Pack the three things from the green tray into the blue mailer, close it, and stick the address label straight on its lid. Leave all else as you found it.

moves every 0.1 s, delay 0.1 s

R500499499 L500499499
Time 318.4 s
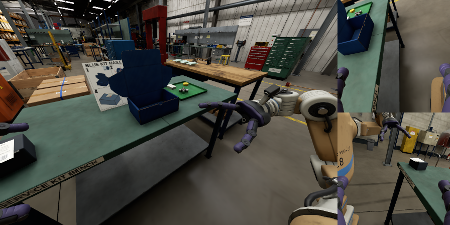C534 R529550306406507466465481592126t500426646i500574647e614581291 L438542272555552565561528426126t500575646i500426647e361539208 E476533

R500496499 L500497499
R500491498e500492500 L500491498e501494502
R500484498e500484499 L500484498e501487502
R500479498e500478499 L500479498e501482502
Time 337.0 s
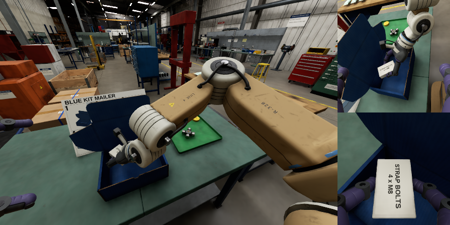C534 R447599318439566544558500581044t500470646i500530646e527526317 L437543275555552565561528426126t500575646i500426647e362540213 E476533

hold
hold
hold
hold
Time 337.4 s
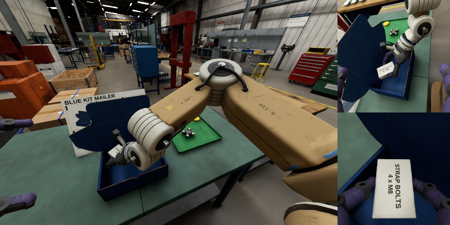C534 R447599318439566544558499581044t500470646i500530646e527527317 L437543275555552565561528426126t500575646i500426647e362540213 E476533

R501499500
R502499501
hold
hold
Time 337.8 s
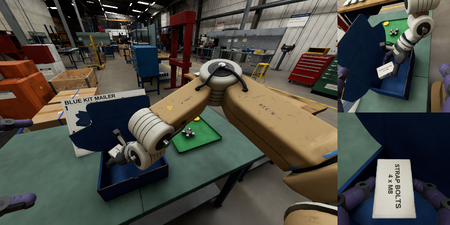C534 R447599318439566544558499581044t500470646i500530646e528527318 L437543275555552565561528426126t500575646i500426647e362540213 E476533

hold
R496510498498499499500
R491522498496499497500
R490531502496500495500
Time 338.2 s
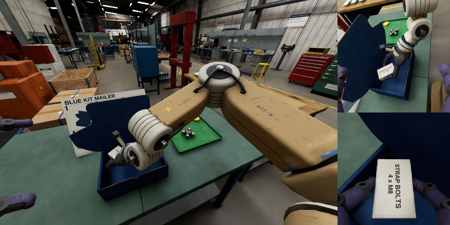C534 R445604318440568542557500582044t500470646i500530646e526531318 L437543275555552565561528426126t500575646i500426647e362540213 E476533

R493536504496500494500
R494539504496499494500
R495536504496500495500
R497528503497500496500
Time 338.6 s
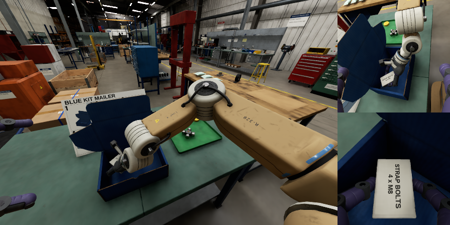C534 R442621320447576537557500582044t500470646i500530646e522541317 L437543275555552565561528426126t500575646i500426647e362540213 E476533

R498519502498500498500
R499514501
R500511500
R501505500
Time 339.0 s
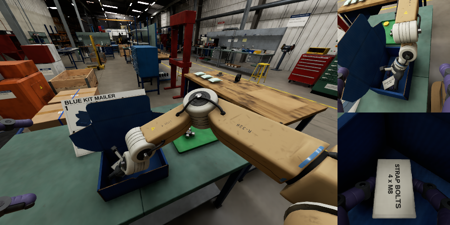C534 R440629321448578536557500582044t500470646i500530646e520546316 L437543275555552565561528426126t500575646i500426647e362540213 E476533

hold
hold
R502497500t500512497i500482495
R502494499t500504499i500494499
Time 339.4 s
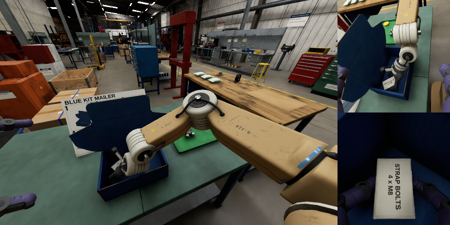C534 R441629321448578536557500582044t500469646i500530646e520546317 L437543275555552565561528426126t500575646i500426647e362540213 E476533

R503484498t500499500i500501500
R505472496t500497500i500503500
R510459493t500495500i500505500
R516450492t500484500i500515500
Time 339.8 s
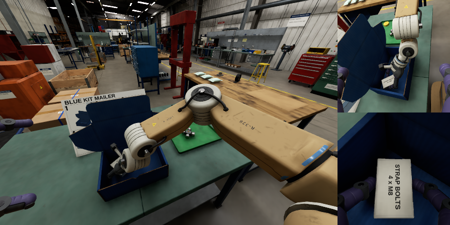C534 R443619319448577536557501582051t500466646i500534646e522539317 L437543275555552565561528426126t500575646i500426647e362540213 E476533

R526450497498501503500t500487500i500513500
R535457504496502507500i500509500
R546470515496504507500
R553482525497506505500
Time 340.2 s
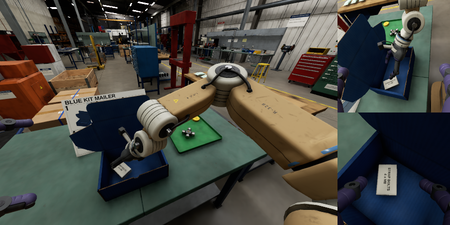C534 R456601321443574535559508580076t500453646i500546647e540528323 L437543275555552565561528426126t500575646i500426647e362540213 E476533

R556490530497507503500e565497511
R556493532497508502500
R554494532498509502500
R553495534499510501500
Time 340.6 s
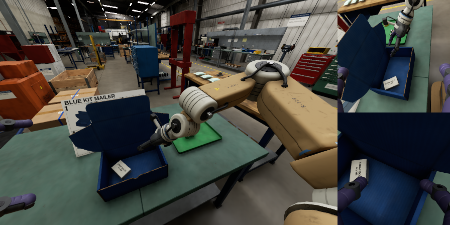C534 R479598335444573539568514572076t500453646i500546647e567529326 L437543275555552565561528426126t500575646i500426647e362540212 E476533

R553495536499511500500
R551496537499512500500
R549496538499513499500e539505487
R548497539500514499500e530502487
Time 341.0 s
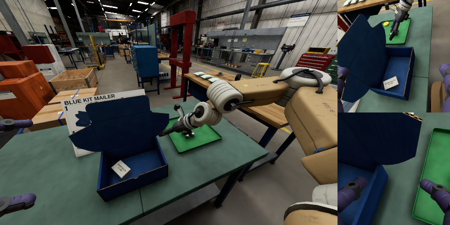C534 R501596352451574547579515559076t500453646i500546647e589532321 L437543275555552565561528426126t500575646i500426647e361540212 E476533

R546497540501516498500
R546498542501518498500
R543500544502521497500
R540503546503523496500
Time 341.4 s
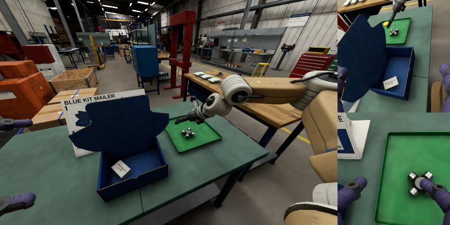C534 R521596371467574558592513537076t500453646i500546647e596533318 L437542275555552565561528426126t500575646i500426647e361540213 E476533

R536507548505525496500
R532513548507527495500
R527520548509530494500
R519525544509529494500
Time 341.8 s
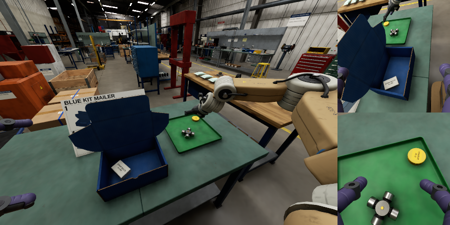C534 R536602393498570571600505499076t500453646i500546647e585536323 L437542275555553565561528426126t500575646i500426647e361540213 E476533

R512525535509524494500
R507521524508517495500
R502512511505509498500
hold
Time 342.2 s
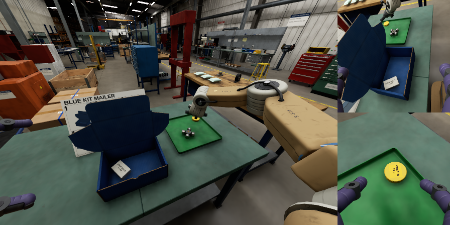C534 R541611405521563575596500473076t500453646i500546647e570542328 L437543275555553565561528426126t500575646i500426647e362540212 E476533

R499499498
R499499498501500499500
hold
R500499499
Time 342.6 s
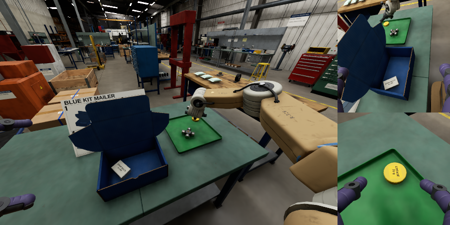C534 R540611405522562575596500473076t500453646i500546647e568543328 L437543275555552565561528426126t500575646i500426647e362540212 E476533

hold
hold
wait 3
R503510508500502501500
R505521518499505501500
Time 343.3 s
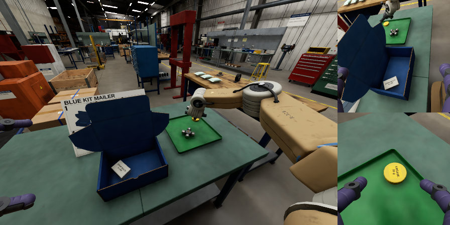C534 R540612405522562575596500472076t500453646i500546647e567544328 L437543275555552565561528426126t500575646i500426647e362540212 E476533

R507525522499505500500
R507525521500504500500
R506520515500503501500
R504515509
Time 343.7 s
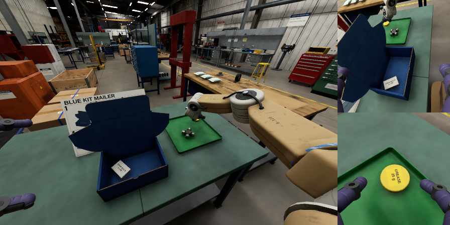C534 R543623415527564572594500465076t500453646i500546647e558553328 L437543275555553565561528426126t500575646i500426647e362540212 E476533

R504513507501500500500
R503512505
R503508502
R501502500
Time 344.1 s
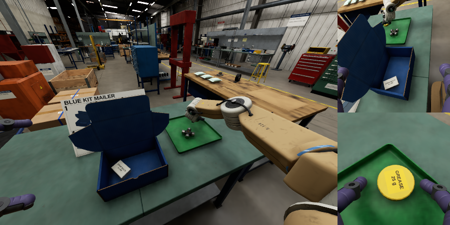C534 R544630418527563572594500465076t500453646i500546647e554558327 L437543275555552565561528426126t500575646i500426647e362540212 E476533

hold
hold
Rt500506500i500494500
Rt500512500i500488500
Rt500512500i500488500
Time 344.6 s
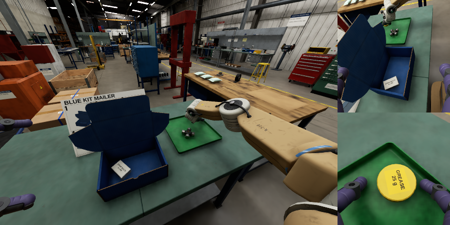C534 R544630418527563572594500465070t500456646i500543647e554558327 L437543275555552565561528426126t500575646i500426647e362540212 E476533

Rt500512500i500488500
Rt500502500i500497500
Rt500506499i500490498
Rt500511497i500481495
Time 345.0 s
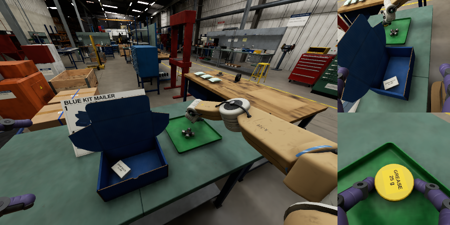C534 R544630418527563573594500465052t500466646i500534647e554558327 L437543275555552565561528426126t500575646i500426647e362540212 E476533

Rt500516496i500476494
R501495498i500478494
R501482498t500517496i500477494
R501469497499498500500
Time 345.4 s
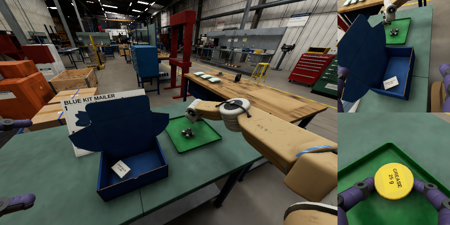C534 R544628418527563573594500465048t500467646i500532646e556556328 L437543275555552565561528426126t500575646i500426647e362540212 E476533

R499471491496488499500
R497477482494479499500
R493481467492474499500
R487480454492473499500e548471490
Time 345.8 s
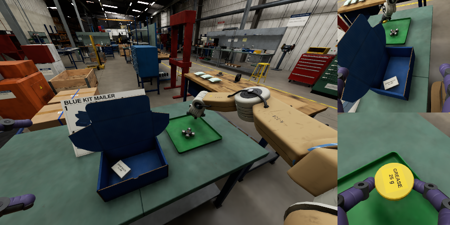C534 R543617413513567573599497485047t500468646i500532646e574543327 L437543275555552565561528425126t500575646i500426647e362540212 E476533

R482480448493476499500e537474488
R478481447494480499500e527481488
R475481447494482499500
R472482447495483500500
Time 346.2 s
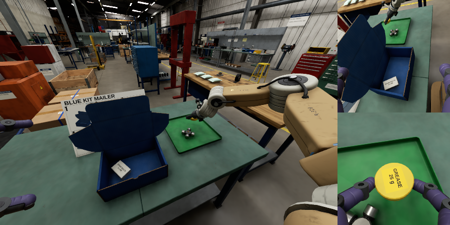C534 R534610391490573567598496519047t500468646i500532646e587534322 L437543275555552565561528425126t500575646i500426647e361540212 E476533

R470484448496485500500
R468485448496487500500
R466486450497488501500
R463486451498488501500e481484503
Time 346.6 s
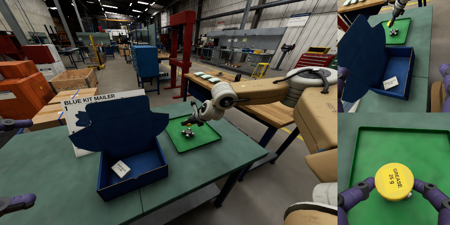C534 R521603369477576560592497539047t500468646i500532646e587529321 L437543275555552565561528425126t500575646i500426647e361540213 E476533

R461487453498489501500e472482505
R458488454498489501500e464482505
R456490457499490502500e458483504
R454492459500491502500
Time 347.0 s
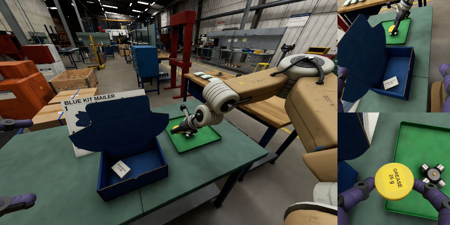C534 R504598350466577554584500554047t500468646i500532646e573521323 L437543275555553565561528426126t500575646i500426647e361540213 E476533

R451493462501492503500
R449495466502492503500
R447498471504493504500
R450501478506495505500
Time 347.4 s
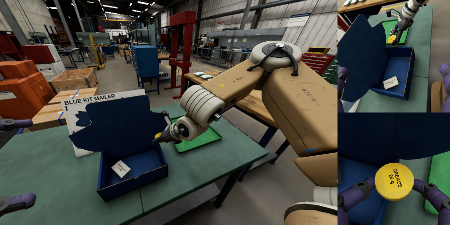C534 R482596334457574552578501563047t500468646i500532646e549518321 L437543275555552565561528426126t500575646i500426647e362540213 E476533

R459505485508497506500e449507489
R471507492509499506500
R487504497506500504500
R498501498
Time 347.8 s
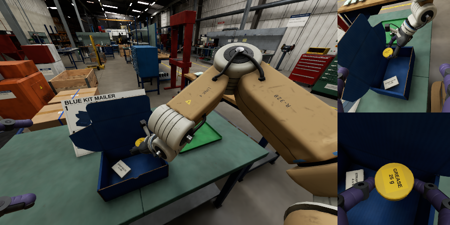C534 R466599329450564558575500566047t500468646i500532646e531520317 L437543275555552565561528426126t500575646i500426647e362540213 E476533

R502499500501500501500
hold
hold
R499513502499500499500
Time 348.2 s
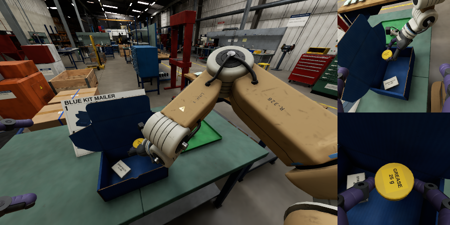C534 R465599329449563558575500566047t500468646i500532646e531521317 L437543275555552565561528426126t500575646i500426647e362540213 E476533

R497527505497500498500
R495536507496500497500
R495537508496500497500
R495538508496500497500
